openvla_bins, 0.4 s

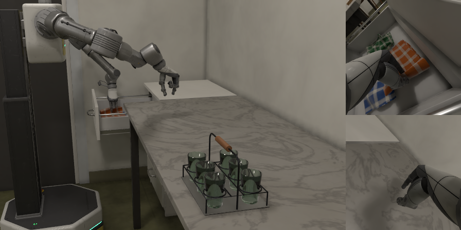R -18 -113 1910, 0 96 26, 85 -14 51, 17, tips 15 27 134, 16 74 136, 7 47 80, -11 43 71. L -432 -38 2706, -4 89 46, -25 -46 85, 0, tips 17 -40 134, 17 -60 136, 7 -47 73, -11 -45 65. Base. Camera 1319, 0 -96 -26

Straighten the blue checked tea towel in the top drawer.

128 128 128 128 128 128 43 128 128 128 128 128 128 128 128 128 128 128 128 128 128 128 128 128 128 36 128 132 128 128 125 128 128 128 129 128 129 132 128 128 128
